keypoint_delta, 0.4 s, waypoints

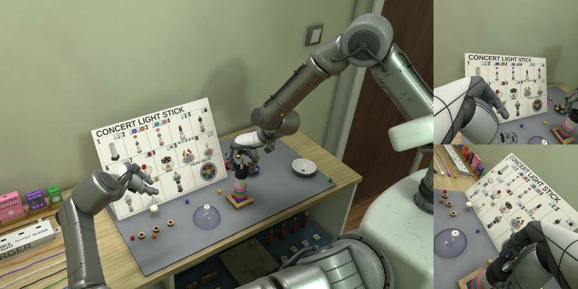R 102 828 1006, 0 100 0, -89 0 45, 39, tips 14 22 134, 26 77 135, 7 77 136, -11 43 65. L -157 740 815, 62 71 33, 46 0 -89, 13, tips 15 -30 134, 16 -71 135, 7 -47 80, -11 -43 71. Base. Camera 986, 2 59 81, 100 -3 0

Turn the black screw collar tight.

R500500500518501516482501482t499494500i500506500m500507500r500500504 L500500499497500505501500497t500500500i500501500m500500500r500500500 B500500500
